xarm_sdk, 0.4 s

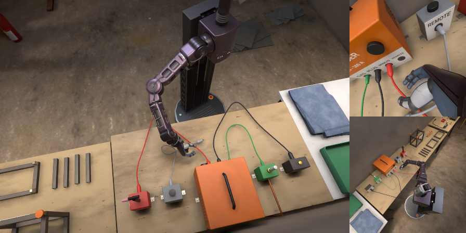R 455 -425 953, 28 86 -43, 54 -51 -66, 25, tips 12 20 104, 20 58 105, 5 58 106, -9 33 55, -18 33 50. Base. Camera 721 -673 2123, -39 20 -90, 52 85 -3
arm.set_servo_cartesian([454.6, -425.0, 952.9, -123.1, -37.5, 3.7])
arm.set_gripper_position(267)
arm.move_thumb(12.4, 20.2, 104.3)
arm.move_index(20.3, 58.3, 105.4)
arm.move_middle(4.9, 58.1, 105.6)
arm.move_ring(-8.6, 33.5, 55.1)
arm.move_little(-18.2, 33.0, 50.3)
base.move(0.0, 0.0, 0.0)

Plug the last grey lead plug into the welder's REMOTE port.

arm.set_servo_cartesian([435.4, -420.0, 940.7, -148.6, -38.4, 40.2])
arm.move_thumb(13.2, 19.8, 104.4)
arm.move_index(20.4, 58.8, 106.0)
arm.move_middle(4.8, 58.1, 105.5)
arm.move_ring(-8.6, 33.5, 54.6)
arm.move_little(-18.0, 33.1, 50.4)
base.move(0.0, 0.1, 0.0)
